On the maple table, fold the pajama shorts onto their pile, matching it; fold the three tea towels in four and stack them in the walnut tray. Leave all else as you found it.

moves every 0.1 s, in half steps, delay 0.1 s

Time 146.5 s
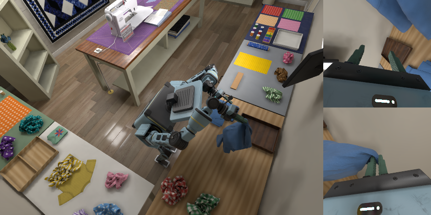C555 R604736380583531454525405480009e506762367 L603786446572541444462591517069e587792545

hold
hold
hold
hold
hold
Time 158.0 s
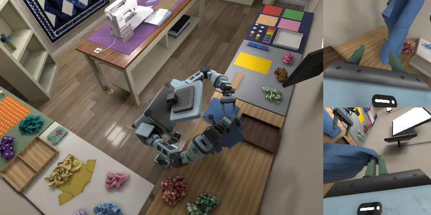C555 R591738391572528563524404514009e506785345 L610808444502531405400500498069e580815563

hold
hold
hold
hold
hold
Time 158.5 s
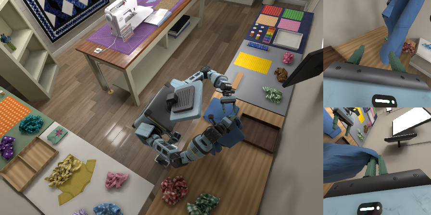C555 R591738391572528563524404514009e506785345 L610808444502531405400500498069e580815563

hold
hold
hold
hold
hold
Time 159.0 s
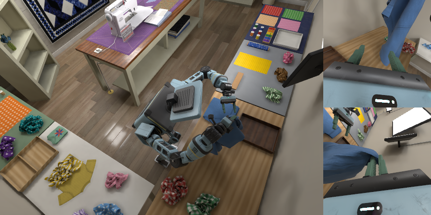C555 R591738391572528563524404514009e506785345 L610808444502531405400500498069e580815563

hold
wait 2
L497496494498500498500
L494490487496498499493
L492482477492494499500
L489474469488490498487
